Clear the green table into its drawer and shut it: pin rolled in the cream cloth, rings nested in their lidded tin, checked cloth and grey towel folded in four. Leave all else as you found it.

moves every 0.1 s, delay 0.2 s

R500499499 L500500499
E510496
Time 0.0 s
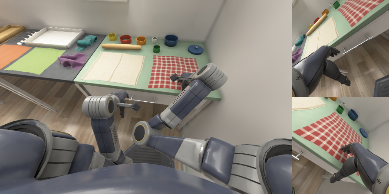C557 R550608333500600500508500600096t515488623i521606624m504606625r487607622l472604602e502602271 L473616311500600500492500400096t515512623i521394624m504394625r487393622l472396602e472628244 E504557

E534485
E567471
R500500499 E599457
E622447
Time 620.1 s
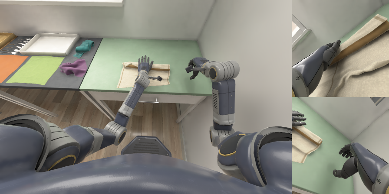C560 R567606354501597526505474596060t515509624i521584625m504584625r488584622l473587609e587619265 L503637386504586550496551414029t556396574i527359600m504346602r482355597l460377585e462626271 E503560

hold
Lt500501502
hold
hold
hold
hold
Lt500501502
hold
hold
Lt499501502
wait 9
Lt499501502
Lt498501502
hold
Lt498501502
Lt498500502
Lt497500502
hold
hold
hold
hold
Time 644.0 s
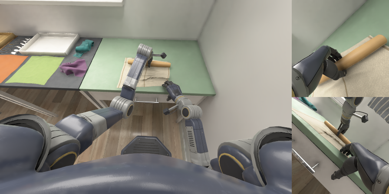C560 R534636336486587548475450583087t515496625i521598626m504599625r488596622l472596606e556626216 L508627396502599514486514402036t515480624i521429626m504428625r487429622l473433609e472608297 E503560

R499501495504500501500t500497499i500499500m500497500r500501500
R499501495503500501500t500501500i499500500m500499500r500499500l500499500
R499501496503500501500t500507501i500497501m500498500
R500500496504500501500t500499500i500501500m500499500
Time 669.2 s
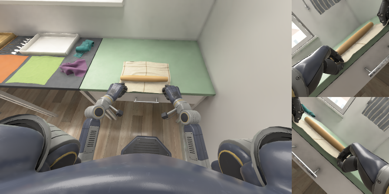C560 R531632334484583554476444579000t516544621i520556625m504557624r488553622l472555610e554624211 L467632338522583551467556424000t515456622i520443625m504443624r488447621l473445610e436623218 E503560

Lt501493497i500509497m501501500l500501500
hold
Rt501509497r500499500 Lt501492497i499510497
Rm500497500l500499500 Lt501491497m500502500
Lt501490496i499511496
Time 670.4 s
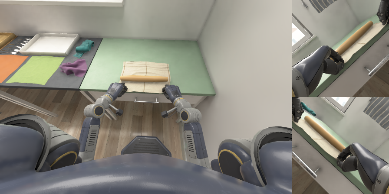C560 R531631334484584552476446581000t516544622i521555625m504556625r488551622l473553610e553625213 L467632338522584550466554423000t515456622i521443626m504444624r488448622l472447610e437624219 E503560

R501497500 L499496500
R502494501 L499494501
R501492502r500499500 L500493501
R501490502500500500500t501511495i498490496 L500491501499500500500
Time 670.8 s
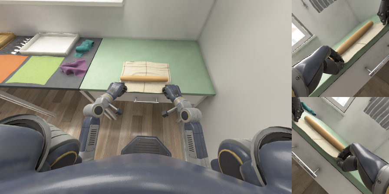C560 R531630334484584551476446581000t516544622i522555625m504553624r488551622l473552610e553625214 L466631338521584549466554423000t515456622i521443626m504445624r488449622l472447610e437624220 E503560

R500489502499500500500 L500489502
R500489503498500500500 L500489503498500500500
R500489504497500500500 L500489504498500500500
R500489504t501511496 L500489504498500500500
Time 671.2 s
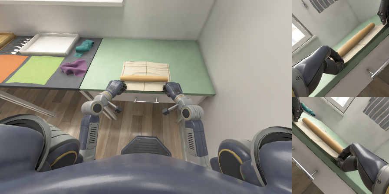C560 R531626335484585550476448582000t516544622i520555625m504552624r488550622l473552610e553627218 L466627339522585547466552422000t515456622i521443626m504445624r488449622l472447610e440626224 E503560

R501490504498500500500 L500489504497500500500
R501490504497500500500 L500490504497500500500
R500490505497500500500i500489496 L500490505497500501500
R500490506497500500500 L500490506497500501500
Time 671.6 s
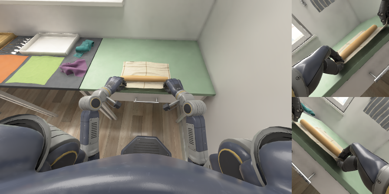C560 R531622337484587546476451584000t516544622i520555625m504553624r488550622l473552610e553629226 L466622341522587544466549420000t515456622i521443626m504445624r488449622l472447610e443629231 E503560

R501490507496500500500 L501490507496500500500
R501491507496500500500t501511495 L501491507496500500500
R501492507496500500500 L500492507496500500500
R500493508496500501500 L500493508496500500500
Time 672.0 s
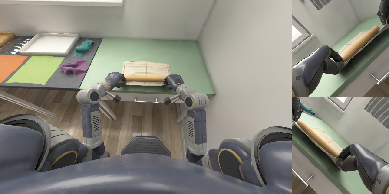C560 R532618340484589542476455586000t516544622i522555626m504553624r488550622l473552610e553630233 L467619344521589540466545417000t515456622i521443626m504445624r488449622l472447610e447630239 E503560

R500493509497500500500 L500493508497500500500
R501494509497500500500 L500494509497500501500
R500495509497500500500 L500495510497500501500
R501495510496500500500 L501495510497500500500
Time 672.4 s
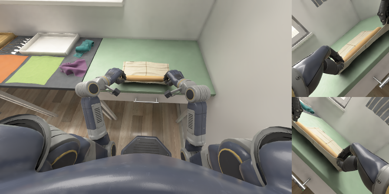C560 R532615344484592537476460589000t516544622i522555625m504553624r488550622l473552610e554631246 L467616348521592534466539415000t515456622i521443626m504445624r488449622l472447610e453631253 E503560

R501495510496500500500 L501495510496500500500
R501495510497500500500 L500495510496500500500
R500496510497500500500 L500496510497499500500
R501496509497500501500 L501496509497499500500
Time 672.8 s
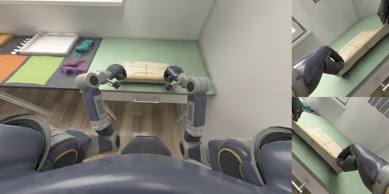C560 R532614348484593532476465591000t516544622i522555625m504553624r488550622l473552610e554630253 L467614352521593529466535413000t515456622i521443626m504445624r488449622l472447610e456630260 E503560

R501497508497500501500 L501497509497500501500
R501499508497501500500 L500499509497500501500
R500500509497501500500 L500500508497500500500
R500501509497500500500 L500500508498500500500
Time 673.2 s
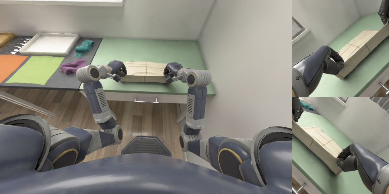C560 R532613352483595527476469592000t516544622i522555625m504553624r488550622l473552610e554629261 L467613356520595525466531411000t515456622i521443626m504445624r488449622l472447610e458628268 E503560

R501501508498500500500 L500501508498500500500
R501501508498500500500 L501502508497500500500
R500502507497500500500 L501502507497500500500
R500502507497500500500 L500502507498500500500
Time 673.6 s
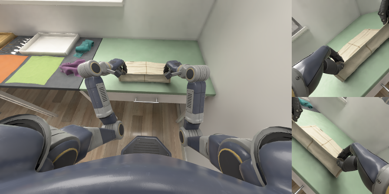C560 R532614356483596523477474594000t516544622i522555625m504553624r488550622l473552610e555627267 L467614360520596520466526410000t515456622i521443626m504445624r488449622l472447610e460625274 E503560

R500502506498500500500 L500502506498500500500
R501502505499500500500 L500502505498500501500
R501504504499500500500 L500503504498500501500
R500503503498500500500 L500503504
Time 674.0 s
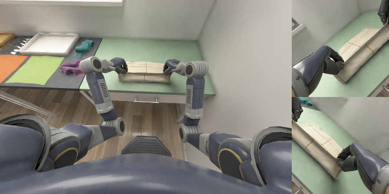C560 R533615359483597519477477594000t516544622i522555625m504553624r488550622l473552610e555626270 L468615363520597517466523409000t515456622i521443626m504445624r488449622l472447610e460624277 E503560

R500503503 L500503503499500500500
R500503503499500500500 L500504503499500500500
R500504503499500500500 L500504503498500500500
R501504503498500500500 L500503503
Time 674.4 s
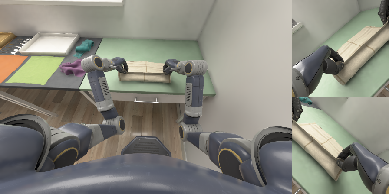C560 R533617361483597517477479595000t516544622i522555625m504553624r488550622l473552610e555625272 L468617365519597514466521408000t515456622i521443626m504445624r488449622l472447610e461623279 E503560

R501503503 L500503503499500500500
R500502501 L500502501
R500500500500500500500
hold
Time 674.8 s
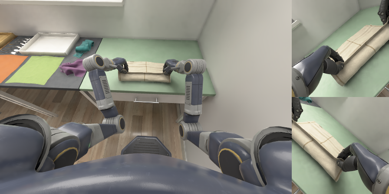C560 R533618362483597515477481595000t516544622i522555625m504553624r488550622l473552610e555625273 L468619366519597512465519408000t515456622i521443626m504445624r488449622l472447610e461623280 E503560

R500499499
hold
hold
hold
L499500499
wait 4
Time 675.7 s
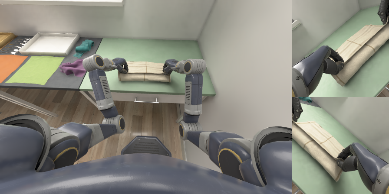C560 R533618362483597515477481595000t516544622i522555625m504553624r488550622l473552610e555625273 L468619366519597513465519408000t515456622i521443626m504445624r488449622l472447610e461623280 E503560

L500499499
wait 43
R500500500 L500500501
R500501502 L500501502
R500502503 L500501503
R500502503 L501501503
R500501503 L501501503
R500501502500500501500 L500501503
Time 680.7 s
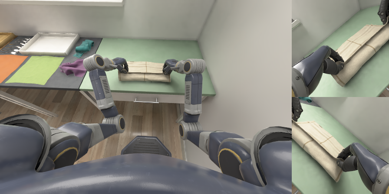C560 R533619363483597515477481595000t516544622i522555625m504553624r488550622l473552610e555624273 L468619367519597513465519408000t515456622i521443626m504445624r488449622l472447610e461623280 E503560

R500501502 L500501502
R501502503 L500501502
R501501503 L501501503
R500501502 L500501503
